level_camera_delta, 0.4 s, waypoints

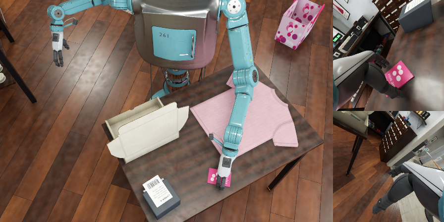R -563 1213 1073, 0 100 0, -15 0 -99, 96, tips 15 -12 123, 21 106 124, 4 106 125. L 206 1305 452, -1 100 -2, 20 2 98, 87, tips 15 4 124, 21 -98 126, 4 -98 126. Base. Camera 1334, -2 86 52, 100 2 0

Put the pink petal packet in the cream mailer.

L500522498500500500501t500500500i500500500m500500500 B500500500
